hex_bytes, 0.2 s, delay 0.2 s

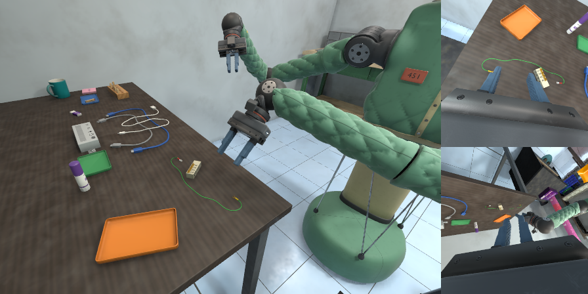R 51 201 872, 1 68 -73, 98 -15 -13, 18. L 30 347 486, -56 70 -45, -68 -7 73, 55. Camera 454, 1 55 84, 100 -1 0

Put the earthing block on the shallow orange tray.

7EA7D98367F38277CDD7274FA068989587BB70D802
